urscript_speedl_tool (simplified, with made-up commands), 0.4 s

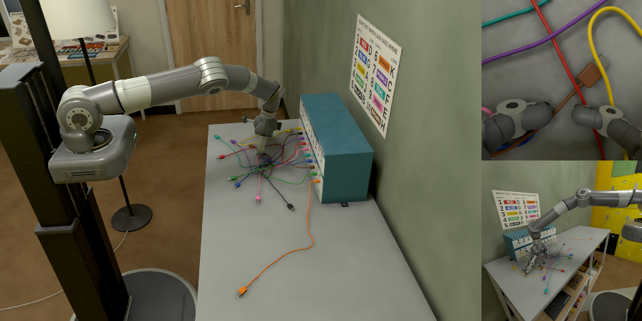R 37 888 1407, -20 98 5, 14 -2 99, 18, tips 0 -22 157, 30 125 156, 0 20 160, -30 125 157. Base. Camera 893, -3 55 83, 100 5 0

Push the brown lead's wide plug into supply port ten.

speedl(in_tool([0.000, 0.000, 0.000, 0.00, 0.00, 0.00]), a=5)
rq_move(248)
set_thumb([0.000, 0.012, 0.000])
set_index([0.000, 0.000, 0.000])
set_middle([0.000, -0.014, -0.001])
set_ring([0.000, 0.000, 0.000])
set_base([0.000, 0.000, 0.000])
